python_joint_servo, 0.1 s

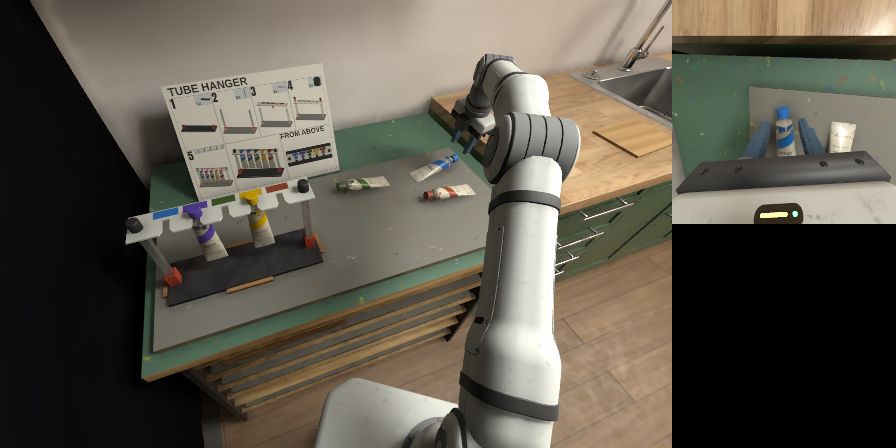R joints 0 55 48 1 65 -132, 824 6 100, 20 2 -98, -73 -67 -17, 41. Torso joints 455. Base. Head 14 49. Camera 0 169 624, 64 16 -75, 24 -97 0
arm.servo_j([-0.002, 0.958, 0.835, 0.025, 1.143, -2.308])
arm.gripper.move(0.041)
torso.move(0.455)
base.move(0.000, 0.000, 0.000)
head.move(0.247, 0.855)

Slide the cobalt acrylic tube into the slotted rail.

arm.servo_j([0.009, 0.983, 0.798, 0.037, 1.153, -2.317])
